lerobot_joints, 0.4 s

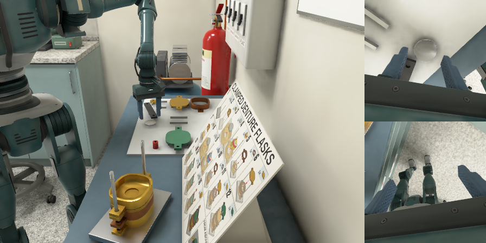R joints 119 47 -94 114 -65 98 -112, 378 -176 1226, 0 0 -100, 0 -100 0, 110. L joints 52 105 -105 131 -123 45 23, 175 416 888, 1 -1 -100, -26 -97 1, 60. Torso joints 501. Base. Camera 1038 -150 1347, -69 58 -43, 65 76 0
{"right_j1.pos": 119.3, "right_j2.pos": 47.1, "right_j3.pos": -94.3, "right_j4.pos": 113.6, "right_j5.pos": -64.7, "right_j6.pos": 97.7, "right_j7.pos": -112.5, "right_grip.pos": 100, "left_j1.pos": 52.1, "left_j2.pos": 105.5, "left_j3.pos": -104.9, "left_j4.pos": 131.4, "left_j5.pos": -122.6, "left_j6.pos": 45.5, "left_j7.pos": 23.0, "left_grip.pos": 54, "t1.pos": 500.7, "forward.pos": 0.0, "left.pos": 0.0, "turn_left.pos": 0.0}

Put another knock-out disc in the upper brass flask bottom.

{"right_j1.pos": 119.3, "right_j2.pos": 47.1, "right_j3.pos": -94.3, "right_j4.pos": 113.7, "right_j5.pos": -64.7, "right_j6.pos": 97.7, "right_j7.pos": -112.5, "right_grip.pos": 100, "left_j1.pos": 50.9, "left_j2.pos": 101.2, "left_j3.pos": -107.7, "left_j4.pos": 127.9, "left_j5.pos": -126.8, "left_j6.pos": 42.5, "left_j7.pos": 26.9, "left_grip.pos": 54, "t1.pos": 500.8, "forward.pos": 0.0, "left.pos": -0.1, "turn_left.pos": 0.0}
